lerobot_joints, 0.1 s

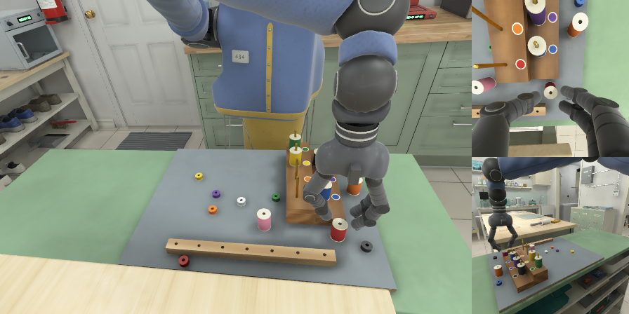R joints 119 -10 -109 82 -67 31 88, 696 319 86, 0 3 -100, -10 99 3, 33, tips 0 -28 177, 15 28 178, -15 27 178. Torso joints 483. Camera 1080 272 509, -73 -30 -61, -32 94 -9
{"j1.pos": 118.9, "j2.pos": -10.4, "j3.pos": -109.2, "j4.pos": 81.9, "j5.pos": -67.4, "j6.pos": 31.3, "j7.pos": 88.4, "grip.pos": 22, "thumb_x.pos": 0.0, "thumb_y.pos": -28.1, "thumb_z.pos": 176.6, "index_x.pos": 15.2, "index_y.pos": 27.5, "index_z.pos": 177.9, "middle_x.pos": -15.2, "middle_y.pos": 26.8, "middle_z.pos": 178.1, "t1.pos": 482.7}

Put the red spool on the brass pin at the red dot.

{"j1.pos": 118.7, "j2.pos": -10.4, "j3.pos": -109.3, "j4.pos": 81.9, "j5.pos": -67.3, "j6.pos": 31.1, "j7.pos": 88.5, "grip.pos": 22, "thumb_x.pos": 0.0, "thumb_y.pos": -28.0, "thumb_z.pos": 176.6, "index_x.pos": 15.2, "index_y.pos": 27.2, "index_z.pos": 177.9, "middle_x.pos": -15.2, "middle_y.pos": 26.9, "middle_z.pos": 178.1, "t1.pos": 482.5}
